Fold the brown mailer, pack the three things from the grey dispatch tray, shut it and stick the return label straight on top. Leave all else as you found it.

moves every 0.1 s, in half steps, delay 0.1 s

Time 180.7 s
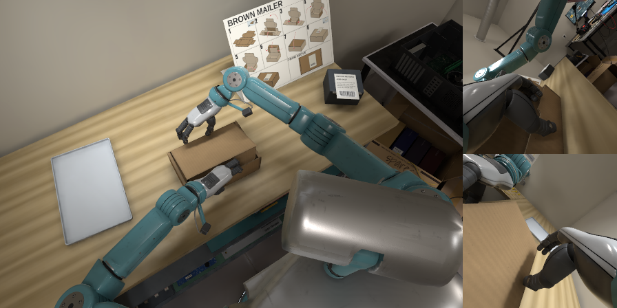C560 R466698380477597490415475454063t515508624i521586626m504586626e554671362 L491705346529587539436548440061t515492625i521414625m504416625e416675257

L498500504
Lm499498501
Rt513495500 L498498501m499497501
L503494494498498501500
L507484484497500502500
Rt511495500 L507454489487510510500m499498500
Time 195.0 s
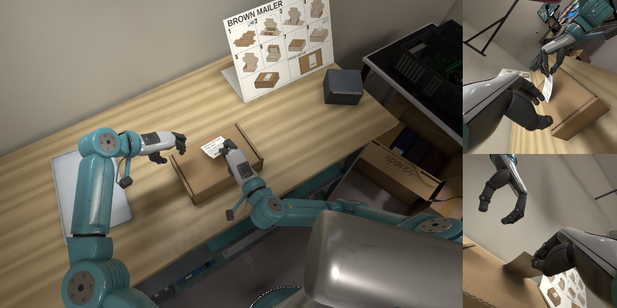C560 R488690360462558572479418554000t515542623i521549625m505553625e578712319 L452681354511598516415518450036t515479624i521428626m504427625e429653268

R508544486e522512490
R504528491
hold
hold
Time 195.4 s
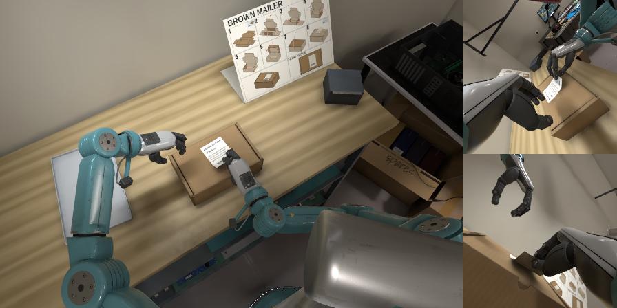C560 R489697357462558572479418554000t515542623i521549625m505553625e582715316 L452681354511598516415518450036t515479624i521428626m504427625e429653268

hold
R496482509
R491466517i496470481
R489460520
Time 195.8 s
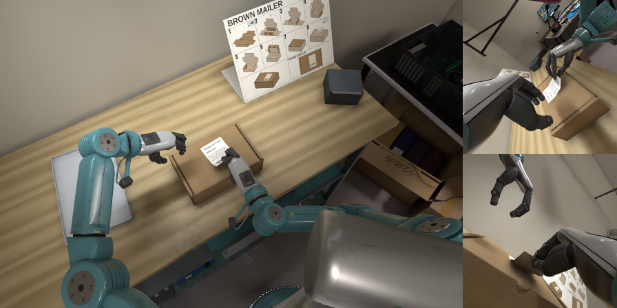C560 R489694358462558572479418554000t515542623i521549625m505553625e581714317 L452681354511598516415518450036t515479624i521428626m504427625e429653268

R490462522
R490460519
R492460514
R493462511e485484518
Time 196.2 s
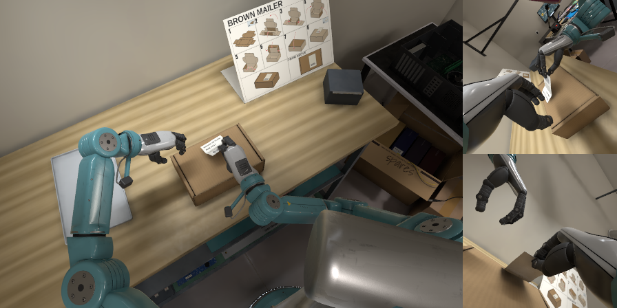C560 R487686363462558572479418554000t515542623i521549625m505553625e577712320 L452681354511598516415518450036t515479624i521428626m504427625e429653268

R494466510
R497466506
R500466500
R503468494
